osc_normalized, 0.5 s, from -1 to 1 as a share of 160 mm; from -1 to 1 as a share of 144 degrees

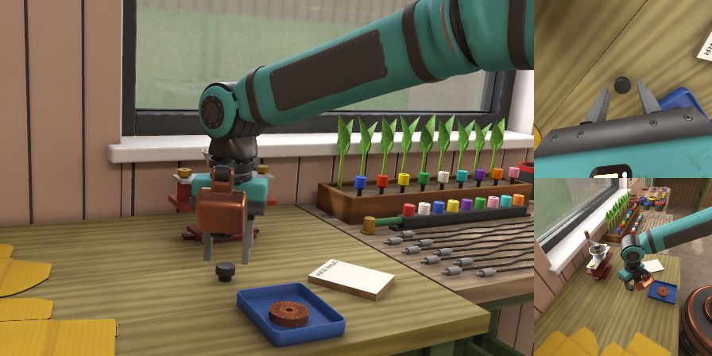R 643 299 44, 0 0 -100, -41 -91 0, 48. Camera -184 552 372, 91 -34 -23, -34 -94 7

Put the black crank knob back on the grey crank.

[-0.002, 0.002, -0.097, 0.000, 0.000, 0.000, 0.13]
